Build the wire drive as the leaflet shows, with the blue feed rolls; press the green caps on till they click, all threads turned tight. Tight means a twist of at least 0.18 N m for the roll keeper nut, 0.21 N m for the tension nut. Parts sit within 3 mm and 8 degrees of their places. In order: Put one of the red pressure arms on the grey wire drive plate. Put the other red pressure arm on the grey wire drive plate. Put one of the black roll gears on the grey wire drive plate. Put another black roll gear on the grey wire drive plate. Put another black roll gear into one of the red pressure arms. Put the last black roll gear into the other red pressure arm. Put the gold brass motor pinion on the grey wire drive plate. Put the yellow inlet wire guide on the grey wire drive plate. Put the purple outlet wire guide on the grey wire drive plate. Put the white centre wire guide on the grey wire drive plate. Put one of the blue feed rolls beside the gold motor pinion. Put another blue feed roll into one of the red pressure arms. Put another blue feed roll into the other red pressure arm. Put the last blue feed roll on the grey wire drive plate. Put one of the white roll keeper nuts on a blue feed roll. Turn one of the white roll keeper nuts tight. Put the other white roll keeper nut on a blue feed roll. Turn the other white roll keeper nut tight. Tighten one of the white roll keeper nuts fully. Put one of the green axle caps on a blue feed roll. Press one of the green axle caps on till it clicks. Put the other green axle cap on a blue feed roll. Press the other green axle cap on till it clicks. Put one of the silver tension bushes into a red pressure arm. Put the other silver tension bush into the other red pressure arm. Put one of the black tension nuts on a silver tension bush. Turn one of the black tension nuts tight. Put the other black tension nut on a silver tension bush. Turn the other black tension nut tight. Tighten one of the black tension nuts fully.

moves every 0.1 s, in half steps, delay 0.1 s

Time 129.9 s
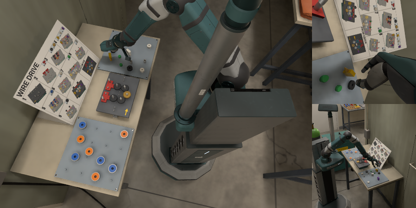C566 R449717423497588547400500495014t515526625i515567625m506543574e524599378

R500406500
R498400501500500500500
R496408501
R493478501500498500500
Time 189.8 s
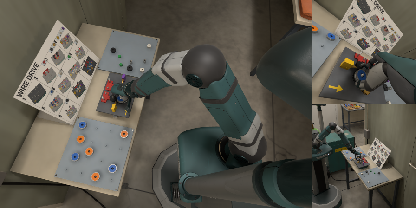C566 R468719350500600502415500553020t515523624i515572626m506545563e533591313

R500500500
hold
hold
Rt500504499i500495499
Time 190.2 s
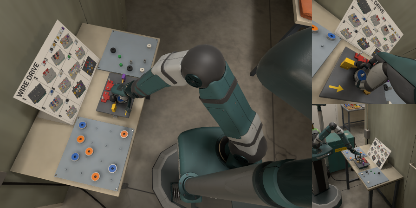C566 R468719350500600502415499553020t515523624i515572626m506545563e533591313

Rt500501500i500499500
Rt500498500i500502500
Rt500496500i500504500
Rt500497500
Rm500500501
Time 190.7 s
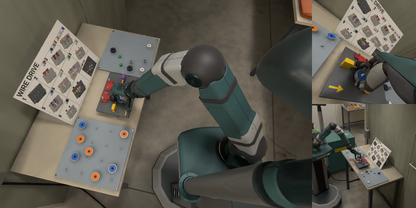C566 R468719350500600502415499553023t515521624i515574626m506545563e533591313

Rt500499500m500499505
Rt500499500m500499506
Rm500500506
Rm500500506
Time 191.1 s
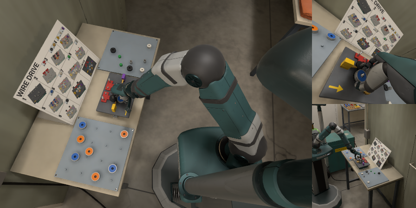C566 R468719350500600502415499553026t515519624i515576626m506544568e533591313

Rm500500505
Rm500500504
hold
R502494499t500497500i500502500
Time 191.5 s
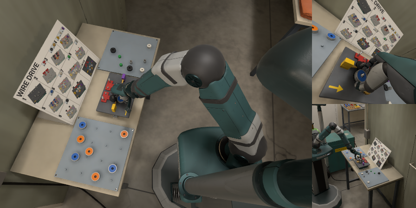C566 R468719350500600502415499553026t515518624i515576626m506544573e533591313

R502476496
R501462482497502502500i500502500
R501464453495500504500
R498474427494498505500
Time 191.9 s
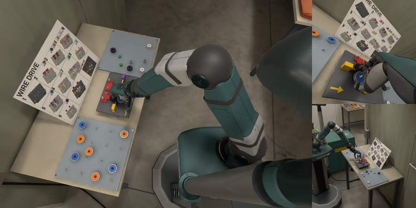C566 R468714347499600500416499553030t515516624i515578625m506544574e535588311

R498486407492496506500
R499498399491494507500
R498506394489494506500
R497510393489494506500
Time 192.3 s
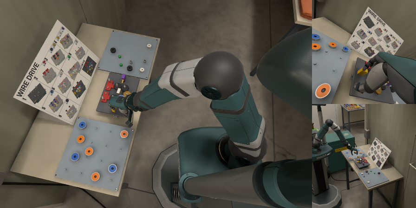C566 R468712327494600494414498550030t515516624i515578625m506544574e538583302

R498514394489492506500
R498518394489492506500
R495520394488492504500
R496522396488490504500
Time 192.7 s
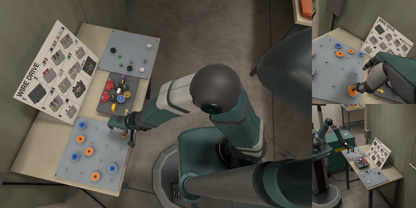C566 R468715305491599486411498546030t515516624i515578625m506544574e535583294

R498526397488490504500
R499528402488492504500
R497528413490492503500
R497528428491494502500
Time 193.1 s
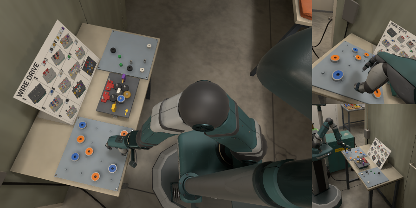C566 R468721284489597477408499539030t515516624i515578625m506544574e529586286

R499528447493496501500
R500524464496498501500
R501512482
R502502493498500501500
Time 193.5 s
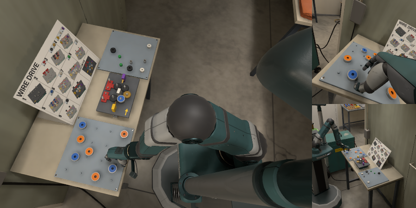C566 R467726274489596473407500537030t515516624i515578625m506544574e523591281

R502500499
hold
R495506497502498499500
R483518485503492498500
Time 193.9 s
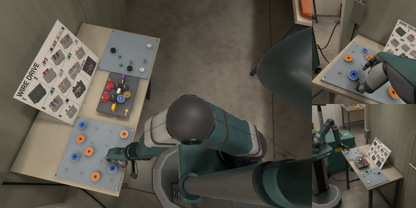C566 R467726273489596473407500537030t515516624i515578625m506544574e523592281

R475528479506488498500
R477532480506488498500
R483532485504492499500
R492528493503496500500
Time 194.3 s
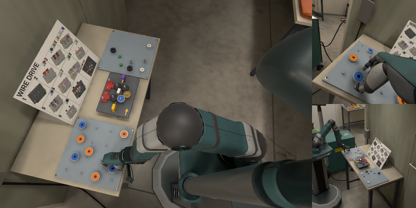C566 R463732270493597475405500530030t515516624i515578625m506544574e518597279

R499518498
R502508499500500500500
hold
hold
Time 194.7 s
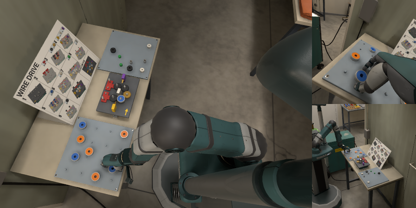C566 R462736269493597476404500528030t515516624i515578625m506544574e515600278

Rt500506500i500495500
hold
Ri500495500
Rt500504500i500494500
Rt500504500
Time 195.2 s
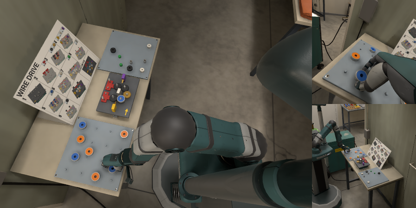C566 R462736269493597476404500528024t515520624i515574626m506544574e515600278

Rt500499500i500498500
R500500500t501503499i501495499m500500499
Rt501507498i501492498m500500497
hold
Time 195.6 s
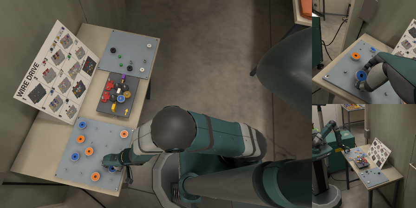C566 R462736269493597476404500528021t515521624i515571626m506544573e515600278

Rt500509499i500492499m500500497
Rm500500497
Rm500500497
Rm500500497
